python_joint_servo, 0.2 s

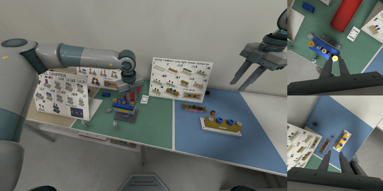R joints 100 70 -76 110 -78 111 120, 499 -441 306, 0 0 -100, -97 -23 0, 34. L joints 98 26 -98 113 -85 83 -66, 525 66 155, 0 0 -100, 47 -88 0, 24. Torso joints 730. Base. Head 0 46. Camera 137 -2 614, 69 0 -72, 0 -100 0
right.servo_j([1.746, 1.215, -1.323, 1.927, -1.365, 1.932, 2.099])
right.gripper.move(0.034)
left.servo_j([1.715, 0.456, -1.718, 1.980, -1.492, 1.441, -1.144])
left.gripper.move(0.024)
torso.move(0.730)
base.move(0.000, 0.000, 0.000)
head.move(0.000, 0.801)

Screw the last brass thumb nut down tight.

left.servo_j([1.697, 0.459, -1.694, 1.977, -1.498, 1.461, -1.817])
left.gripper.move(0.000)
